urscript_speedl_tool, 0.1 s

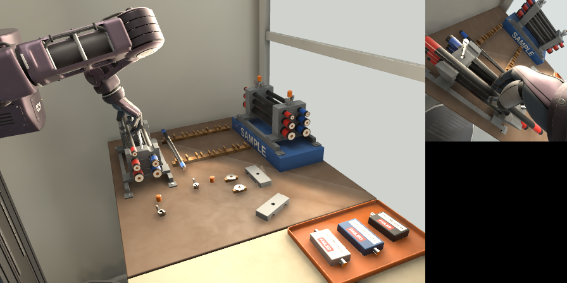R -292 401 911, -26 96 -10, 90 28 33, 10, tips 12 29 104, 20 51 105, 5 51 105, -9 36 47, -18 35 42. Base. Camera 529, -3 44 90, 100 7 0

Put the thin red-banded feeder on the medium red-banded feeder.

speedl(in_tool([-0.005, 0.018, 0.043, 0.01, 0.02, 0.09]), a=5)
rq_move(255)
set_thumb([0.000, 0.000, 0.000])
set_index([0.000, 0.000, 0.000])
set_middle([0.000, 0.000, 0.000])
set_ring([0.000, 0.000, 0.000])
set_little([0.000, 0.000, 0.000])
set_base([0.000, 0.000, 0.00])
